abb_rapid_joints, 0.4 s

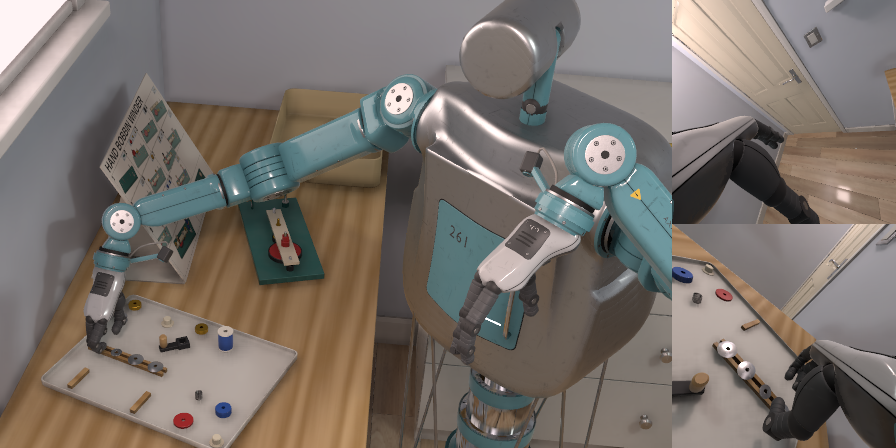R joints 42 43 -20 45 79 -59 -61, 543 -476 34, 0 0 -100, 85 52 0, 18, tips 17 24 106, 17 70 107, 6 43 75. L joints 107 55 -52 116 84 -111 54, 426 266 504, 0 0 -100, -100 0 0, 96, tips 15 12 123, 21 -106 124, 4 -106 125. Torso joints 342. Base. Camera 1133 767 1188, -56 -62 -55, -76 65 5
T_ROB_R: MoveAbsJ [41.7,43.1,-19.9,45.0,79.0,-59.4,-61.1], vmax, fine, tool0;
T_ROB_R: g_MoveTo 18.2;
T_ROB_R: Set_thumb [17.2,23.6,106.1];
T_ROB_R: Set_index [16.9,70.1,107.5];
T_ROB_R: Set_middle [6.1,43.5,74.5];
T_ROB_L: MoveAbsJ [106.8,55.5,-51.6,115.5,83.7,-110.9,54.0], vmax, fine, tool0;
T_ROB_L: g_MoveTo 96.0;
T_ROB_L: Set_thumb [15.2,12.0,123.1];
T_ROB_L: Set_index [21.2,-105.7,124.2];
T_ROB_L: Set_middle [4.1,-106.2,125.3];
Set_torso [342.3];
Set_base [0.0,0.0,0.0];

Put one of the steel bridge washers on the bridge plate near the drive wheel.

T_ROB_R: MoveAbsJ [41.1,43.0,-19.5,45.1,79.4,-58.9,-61.6], vmax, fine, tool0;
T_ROB_R: g_MoveTo 18.7;
T_ROB_R: Set_thumb [17.2,23.5,106.2];
T_ROB_R: Set_index [16.6,70.3,107.5];
T_ROB_R: Set_middle [6.1,43.6,73.7];
